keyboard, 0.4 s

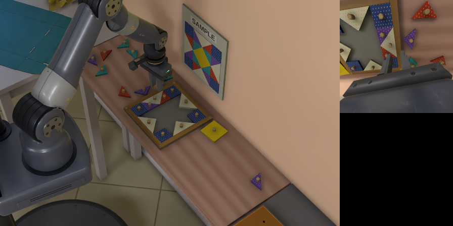R -62 1439 1376, 1 100 0, -72 1 69, 24. Base. Camera 1496, -1 76 65, 100 1 0

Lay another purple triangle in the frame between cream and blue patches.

> a71 r4 w53
